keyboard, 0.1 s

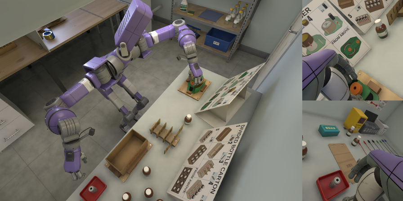R -330 758 185, 0 100 0, -3 0 -100, 40, tips 15 20 125, 23 74 125, 6 74 125, -10 40 66. L 258 830 761, 0 100 0, -49 0 87, 33, tips 15 -23 124, 24 -71 125, 7 -70 125, -10 -40 66. Base. Camera 935, -3 81 59, 100 3 0

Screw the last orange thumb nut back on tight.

L> q11
